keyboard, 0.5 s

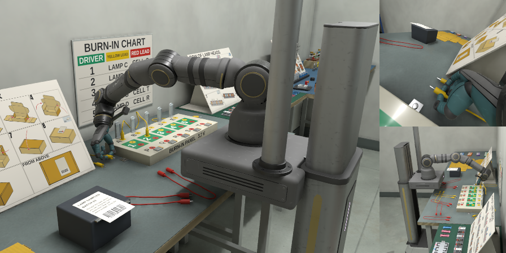R -253 489 1096, 41 89 -21, -53 5 -85, 0, tips 15 29 90, 15 48 91, 5 37 58. Base. Camera 499, 1 32 95, 100 -2 0

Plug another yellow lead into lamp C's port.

> r26 w1 x1 middle 0 0 -3
